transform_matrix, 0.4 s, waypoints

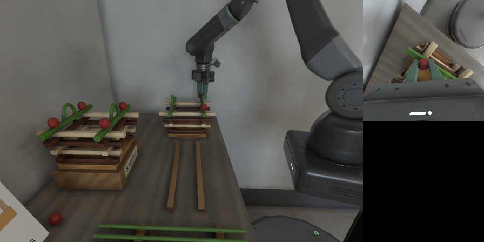R 533 -259 147, 0 -1 -100, -84 55 0, 24. Base. Camera 331 597 397, 31 -86 -40, -94 -34 -1
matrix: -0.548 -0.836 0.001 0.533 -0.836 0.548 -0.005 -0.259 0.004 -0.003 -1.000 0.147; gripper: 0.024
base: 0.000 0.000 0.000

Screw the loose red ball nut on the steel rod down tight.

matrix: -0.994 -0.109 0.000 0.533 -0.109 0.994 -0.002 -0.258 0.000 -0.002 -1.000 0.147; gripper: 0.014
